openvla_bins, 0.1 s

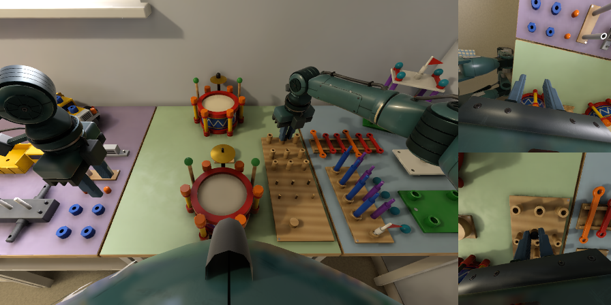R 191 -56 687, -1 61 79, 96 -21 18, 17. L -269 63 424, 0 67 74, 2 -74 67, 36. Base. Head 0 48. Camera 547, 0 -67 -74

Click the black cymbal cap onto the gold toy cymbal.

115 128 115 128 126 125 0 128 128 128 128 128 128 82 128 128 128 128 128
